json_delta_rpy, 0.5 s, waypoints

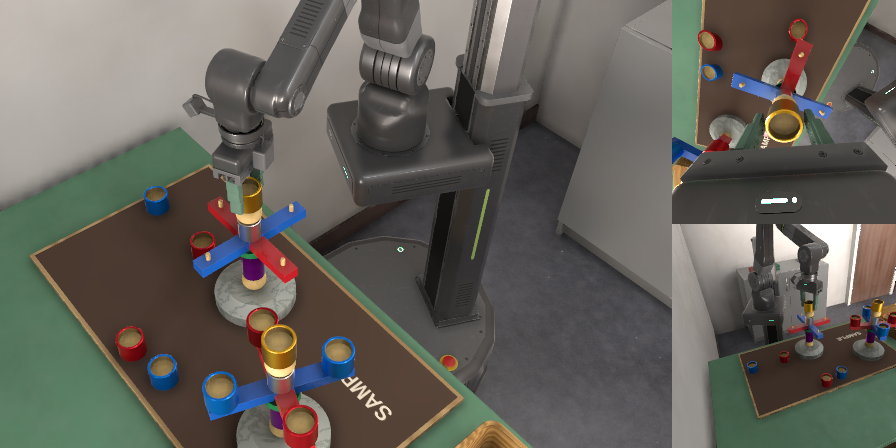R 408 289 276, 0 0 -100, -62 -78 0, 56. Base. Camera 516 1183 1147, -19 -66 -73, -97 26 2

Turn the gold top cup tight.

{"arm": {"position": {"x": -0.2, "y": 0.3, "z": 0.1}, "rotation": {"roll": 0.0, "pitch": 0.1, "yaw": 66.7}}, "base": {"forward": -0.1, "left": 0.1, "turn_left": 0.0}}
